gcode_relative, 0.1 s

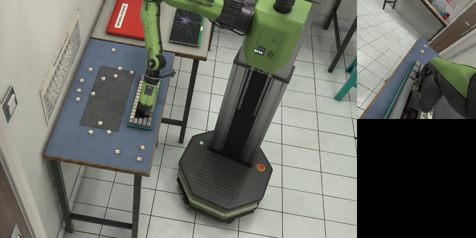R 278 -389 27, -6 -13 -99, 97 23 -9, 9, tips 18 29 107, 18 64 107, 7 43 74, -10 40 66. Base. Camera 1380 77 1517, -59 -17 -79, -40 91 10

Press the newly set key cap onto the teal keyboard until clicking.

G91 G1 X0.6 Y0.0 Z-1.4 A2.1 B-0.1 C0.8 S10.2
